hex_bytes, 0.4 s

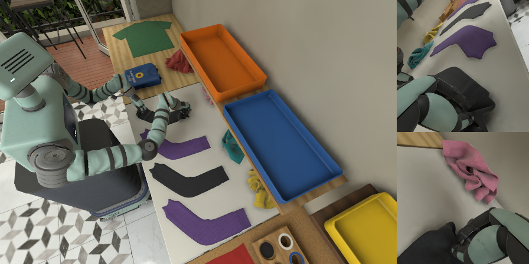R -73 897 662, 0 100 0, 90 0 43, 0, tips 14 36 102, 18 49 105, 3 48 104. L -333 896 671, -1 100 -1, -86 0 51, 0, tips 14 -36 102, 19 -48 105, 3 -46 104. Base. Camera 1696, 1 86 51, 100 -1 0

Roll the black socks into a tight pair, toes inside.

7877E8609800800800FF780080080080080080080080080084878C60C800800800FFF800800800800800800800800800800800800
